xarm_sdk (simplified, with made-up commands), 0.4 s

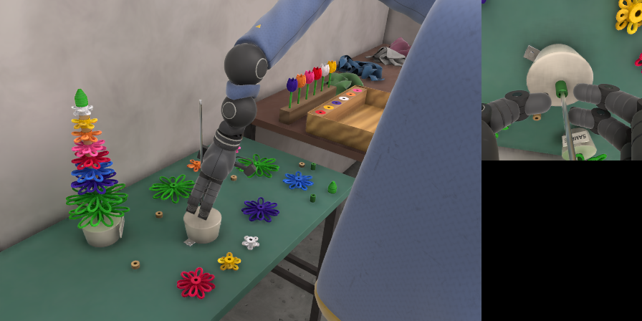R 576 92 76, 16 29 -94, -65 75 12, 22, tips 0 -24 159, 15 22 161, -15 19 159. Camera -119 553 674, 67 -56 -49, -63 -78 3
arm.set_servo_cartesian([576.3, 91.7, 76.0, 172.6, 17.8, -141.1])
arm.set_gripper_position(120)
arm.move_thumb(0.0, -23.6, 158.8)
arm.move_index(15.2, 22.3, 160.6)
arm.move_middle(-15.2, 18.5, 158.6)

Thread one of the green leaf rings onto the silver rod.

arm.set_servo_cartesian([573.7, 89.5, 76.6, 172.7, 17.8, -141.0])
arm.set_gripper_position(131)
arm.move_thumb(0.0, -24.4, 158.9)
arm.move_index(15.2, 22.3, 160.3)
arm.move_middle(-15.2, 21.7, 160.4)
